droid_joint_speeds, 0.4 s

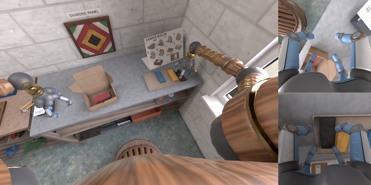R joints 65 69 -99 71 72 -75 -39, 692 -572 871, 0 0 -100, 66 75 -1, 99, tips 0 -60 179, 60 0 179, 0 59 179, -60 0 179. L joints 77 95 -116 120 81 -65 -48, 514 440 998, 0 0 -100, 4 100 0, 100, tips 0 59 179, 60 0 178, 0 -60 179, -60 0 179. Torso joints 465. Base. Camera 102 -15 1693, 49 -11 -86, -22 -97 0

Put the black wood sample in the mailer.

[-0.02, -0.01, 0.00, -0.03, 0.00, 0.01, -0.03, 0.49, 0.000, 0.000, 0.000, 0.000, 0.000, 0.000, 0.000, 0.000, 0.000, 0.000, 0.000, 0.000, 0.00, 0.00, 0.00, 0.00, 0.00, 0.00, 0.00, 0.49, 0.000, 0.000, 0.000, 0.000, 0.000, 0.000, 0.000, 0.000, 0.000, 0.000, 0.000, 0.000, 0.000, 0.000, 0.000, 0.000]
